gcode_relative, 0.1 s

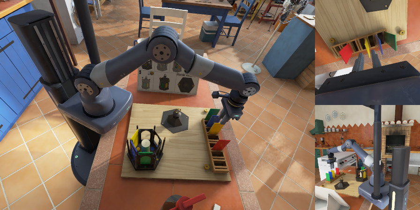R 651 190 178, -1 1 -100, -43 90 1, 24. Base. Camera 521 -353 748, -24 61 -75, 89 45 8

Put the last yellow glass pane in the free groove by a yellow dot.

G91 G1 X0.0 Y-0.2 Z-6.9
